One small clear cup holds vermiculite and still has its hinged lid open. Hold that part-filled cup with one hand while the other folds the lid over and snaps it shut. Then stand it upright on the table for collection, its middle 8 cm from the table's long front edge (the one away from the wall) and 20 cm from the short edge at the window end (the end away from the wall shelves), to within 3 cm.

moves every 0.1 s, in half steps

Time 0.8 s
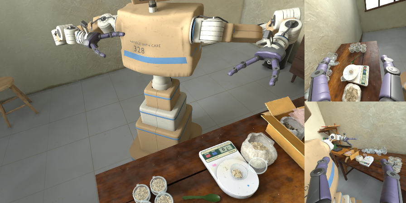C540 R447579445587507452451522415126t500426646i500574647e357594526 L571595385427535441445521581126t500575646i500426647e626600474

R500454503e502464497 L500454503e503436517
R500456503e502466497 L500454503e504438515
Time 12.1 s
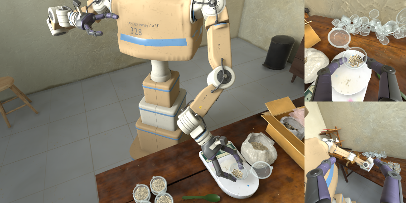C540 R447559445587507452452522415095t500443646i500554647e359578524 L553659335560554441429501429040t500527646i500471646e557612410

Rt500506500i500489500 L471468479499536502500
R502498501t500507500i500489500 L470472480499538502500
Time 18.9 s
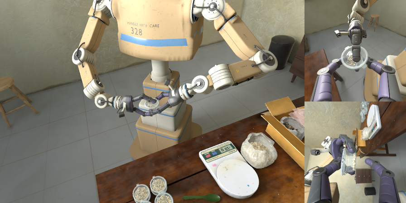C540 R484640408597507477493600502051t500465646i500533647e400607475 L484638407416551519522500598040t500527646i500471646e593603416

Rt500501500i500495500
hold
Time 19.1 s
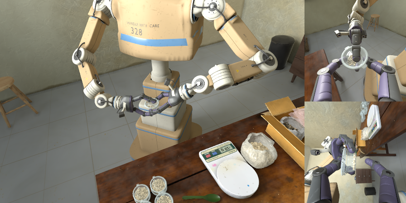C540 R484640408597507477493600502051t500465646i500532647e400607475 L484638407416551519522500598040t500527646i500471646e593603416

Ri500495500
Rt500501500i500495500
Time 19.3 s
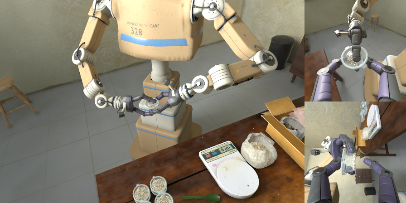C540 R484641408597507477493600502048t500464646i500529647e400607475 L484638407416551519522500598040t500527646i500471646e593603416

Ri500495500
Ri500495500
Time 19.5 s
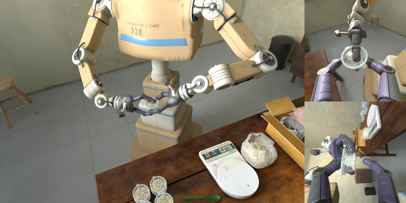C540 R484641408597507477493600502045t500464646i500526647e400607475 L484638407416551519522500598040t500527646i500471646e593603416

Ri500495500
Ri500495500
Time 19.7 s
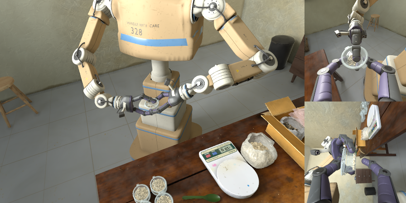C540 R484641408597507477493600502042t500464646i500523647e400607475 L484638407416551519522500598040t500527646i500471646e593603416

Ri500495500
Ri500495500
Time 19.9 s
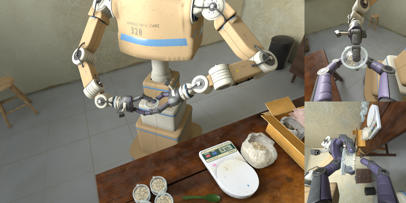C540 R484641408597507477493600502039t500464646i500520647e400607475 L484638407416551519522500598040t500527646i500471646e593603416

Ri500495500
Ri500495500
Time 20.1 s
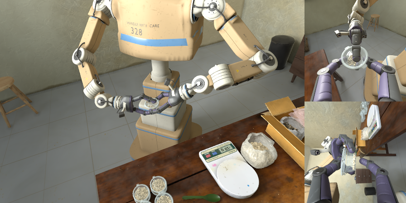C540 R484641408597507477493600502037t500464646i500518647e400607475 L484638407416551519522500598040t500527646i500471646e593603416

Ri500495500
Ri500494500
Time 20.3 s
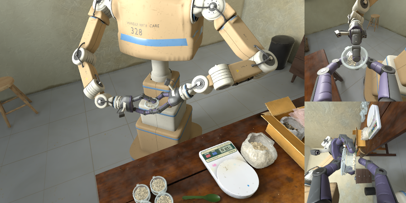C540 R484640408597507477493600502034t500464646i500515647e400607475 L484638407416551519522500598040t500527646i500471646e593603416

Ri500494500
Ri500494500
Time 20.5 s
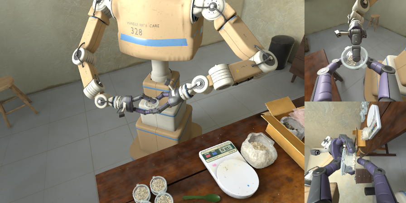C540 R484640408597507477493600502030t500464646i500511647e400607475 L484638407416551519522500598040t500527646i500471646e593603416

Ri500494500
Ri500497500
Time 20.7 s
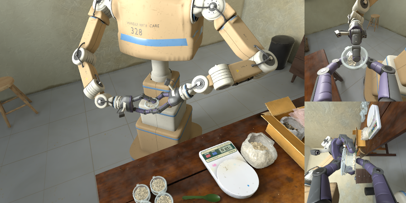C540 R484641408597507477493600502027t500464646i500508647e400607475 L484638407416551519522500598040t500527646i500471646e593603416

Rt500509498i500490495
Rt500519495i500478487
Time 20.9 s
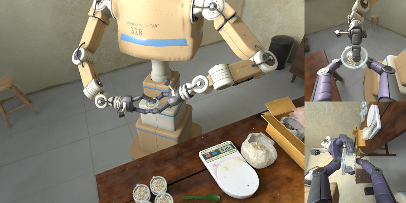C540 R484641408597507477493600502025t500465646i500507647e400607475 L484638407416551519522500598040t500527646i500471646e593603416

Rt500527491i500468478
Rt500525492
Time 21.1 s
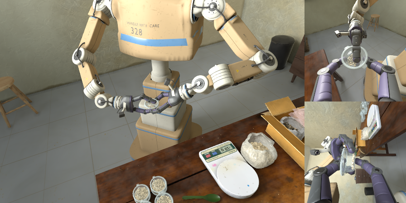C540 R485641408597507477493600502019t500468645i500504645e400607475 L484638407416551519522500598039t500527645i500471646e593603416

Rt500525492i500470481
R498500503
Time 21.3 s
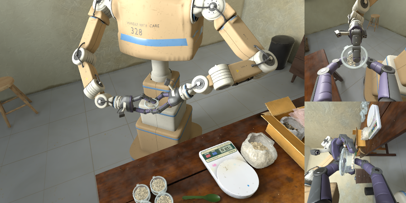C540 R485640408597507477493600502018t500469645i500503644e400607475 L484638407416551519522500598039t500527645i500472646e593603416

R499502502
R500504503i500471481
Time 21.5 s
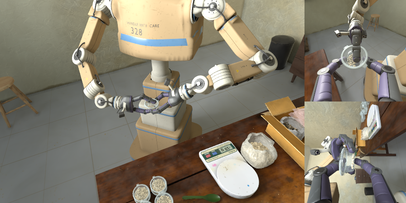C540 R484641408597507477493600502018t500468645i500503645e400607475 L484638407416551519522500598039t500527645i500471646e593603416

hold
R499502504
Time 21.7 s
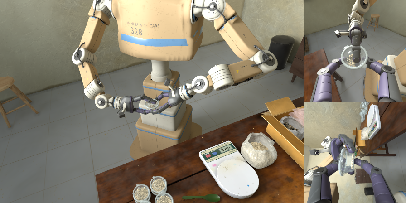C540 R485641408597507477493600502018t500468646i500503644e400607475 L484638407416551519522500598040t500527645i500471646e593603416

hold
hold
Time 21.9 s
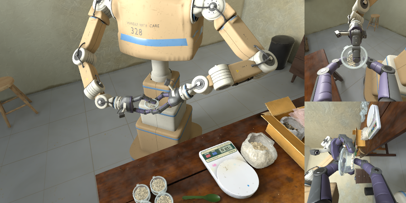C540 R484641408597507477493600502018t500468646i500503644e400607475 L484638407416551519522500598040t500527645i500471646e593603416

hold
Rt500526491i500473482
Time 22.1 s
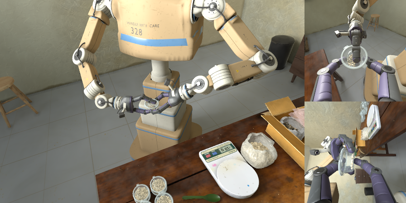C540 R484641408597507477493600502018t500468646i500503644e400607475 L484638407416551519522500598040t500527645i500471646e593603416

hold
hold
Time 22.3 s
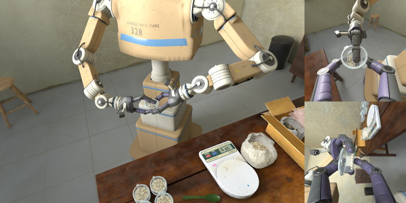C540 R484641408597507477493600502018t500468646i500503644e400607475 L484638407416551519522500598040t500527646i500471646e593603416

hold
hold
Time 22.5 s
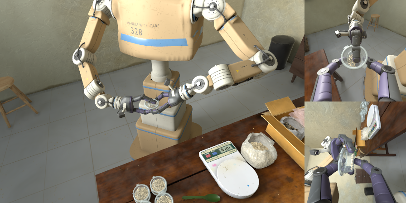C540 R484641408597507477493600502018t500468646i500502644e400607475 L484638407416551519522500598040t500527646i500471646e593603416

hold
Ri500474483
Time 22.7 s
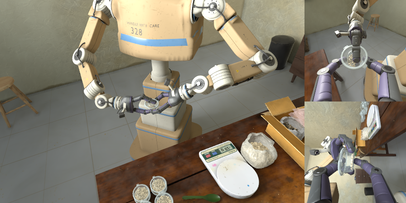C540 R484641408597507477493600502018t500468646i500502644e400607475 L484638407416551519522500598040t500527646i500471646e593603416

hold
hold
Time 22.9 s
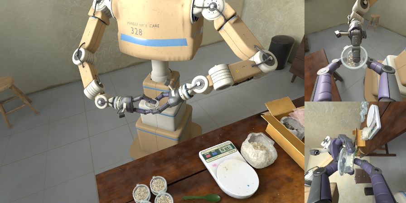C540 R484641408597507477493600502018t500468646i500502644e400607475 L484638407416551519522500598040t500527646i500471646e593603416

hold
hold
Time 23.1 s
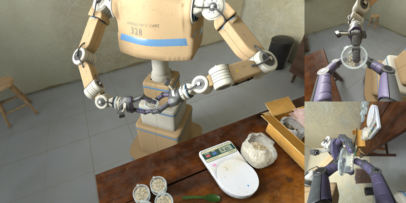C540 R484641408597507477493600502018t500468646i500502644e400607475 L484638407416551519522500598040t500527646i500471646e593603416

hold
hold
